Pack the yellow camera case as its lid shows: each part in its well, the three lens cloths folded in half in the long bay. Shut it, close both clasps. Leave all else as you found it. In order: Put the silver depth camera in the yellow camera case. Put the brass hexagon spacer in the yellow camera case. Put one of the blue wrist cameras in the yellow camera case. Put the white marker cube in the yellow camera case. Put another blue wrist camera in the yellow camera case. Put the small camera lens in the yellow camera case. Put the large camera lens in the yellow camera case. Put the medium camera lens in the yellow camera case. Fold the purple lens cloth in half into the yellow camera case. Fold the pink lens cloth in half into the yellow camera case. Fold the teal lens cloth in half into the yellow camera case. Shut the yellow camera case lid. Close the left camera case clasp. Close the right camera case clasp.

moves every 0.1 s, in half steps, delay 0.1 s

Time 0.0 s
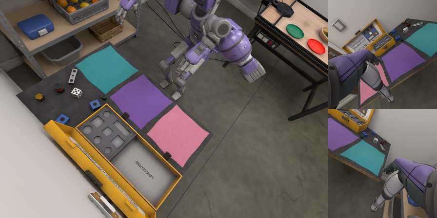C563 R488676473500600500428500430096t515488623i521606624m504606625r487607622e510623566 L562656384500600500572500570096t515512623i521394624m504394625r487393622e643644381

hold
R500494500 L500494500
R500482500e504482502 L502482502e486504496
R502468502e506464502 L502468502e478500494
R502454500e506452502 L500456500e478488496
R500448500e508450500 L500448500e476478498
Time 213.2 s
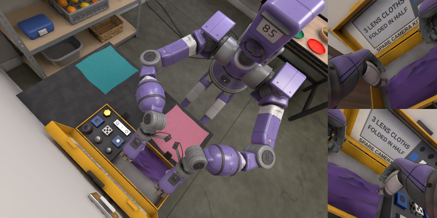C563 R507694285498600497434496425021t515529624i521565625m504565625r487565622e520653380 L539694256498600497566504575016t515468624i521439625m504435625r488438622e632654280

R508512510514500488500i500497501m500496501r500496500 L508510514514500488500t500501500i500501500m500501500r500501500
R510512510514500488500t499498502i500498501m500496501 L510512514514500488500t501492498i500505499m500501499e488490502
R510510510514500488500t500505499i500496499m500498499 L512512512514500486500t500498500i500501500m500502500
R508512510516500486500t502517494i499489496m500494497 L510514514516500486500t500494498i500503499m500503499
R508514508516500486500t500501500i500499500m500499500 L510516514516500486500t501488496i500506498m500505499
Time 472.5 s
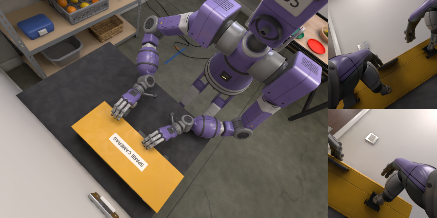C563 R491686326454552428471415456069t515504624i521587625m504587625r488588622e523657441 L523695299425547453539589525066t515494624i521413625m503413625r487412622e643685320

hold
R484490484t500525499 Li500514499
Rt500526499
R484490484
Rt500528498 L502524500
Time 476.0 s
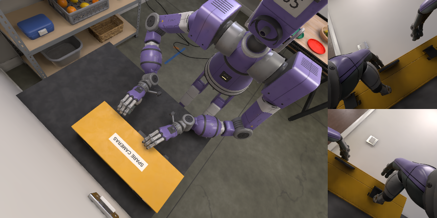C563 R497688333453550427472414458072t515503625i521591625m504591625r488591622e526655447 L524693300426548453541588526062t515496624i520419626m504419625r487409622e645686321

R526486530t500484499i500512500m500516500r500513500 L534490538t500516499i500483500m500486502r500484500
R532480534 L542482548i500481498m500478500
R534476540i500505499r500507500e492458526 L548472556t500506499i501485497m500482499
R534472540i500503499e488454524 L550464558
R532470536 L550458556i501496499m500496499
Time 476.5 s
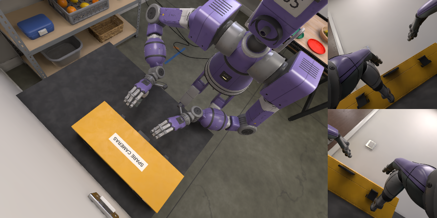C563 R506683343453550427473414458096t515488623i521604625m504606625r488607622e524645454 L536687313426549453541587526096t515512623i521397625m504395626r487394622e656687328

R528472530 L542458548i500497499
R522476524 L532460536
R514484516 L520470524
R506492506 L508484512
L502496504e500498494
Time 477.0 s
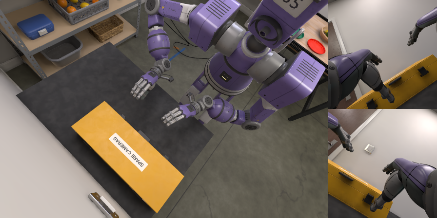C563 R511677349453550427473414458096t515488623i521606624m504606625r488607622e522637457 L543678322426549453542587526096t515512623i521394624m504394625r487394622e662687334

R500500500
hold
hold
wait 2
R500500502
hold
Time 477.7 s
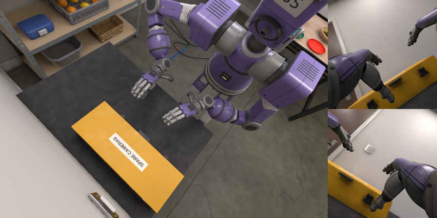C563 R511677349453550427473414458096t515488623i521606624m504606625r488607622e522637457 L543678322426549453541587526096t515512623i521394624m504394625r487394622e662686333

hold
hold
hold
hold
hold
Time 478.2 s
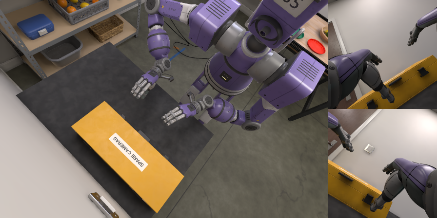C563 R511677349453550427473414458096t515488623i521606624m504606625r488607622e522637457 L543678322426549453541587526096t515512623i521394624m504394625r487394622e662686332

hold
hold
hold
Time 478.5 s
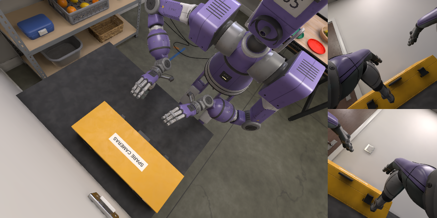C563 R511677349453550427473414458096t515488623i521606624m504606625r488607622e522637457 L543678322426549453541587526096t515512623i521394624m504394625r487394622e662686332

hold
hold
hold
hold
hold
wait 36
done
